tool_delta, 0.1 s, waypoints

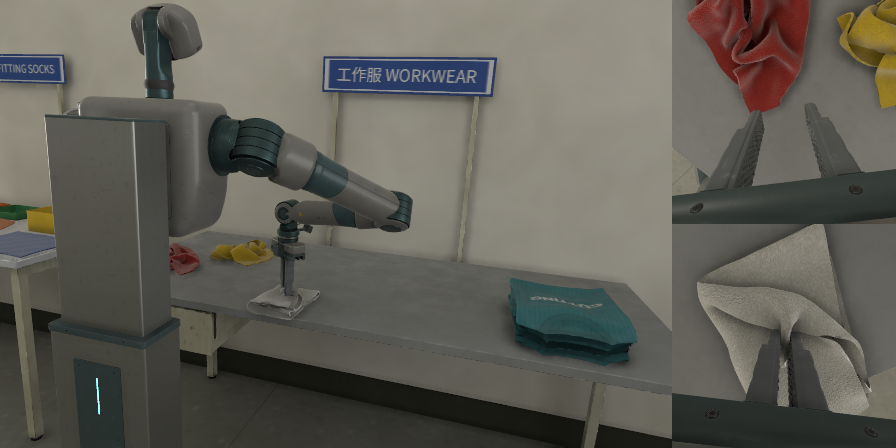R -134 537 1392, -1 100 0, 62 0 -78, 9. L -514 403 1673, 0 100 0, 78 0 62, 46. Base. Camera 1375, 1 22 98, 100 -5 0

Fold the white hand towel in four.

R505500478500501500499 L499500500 B500500500
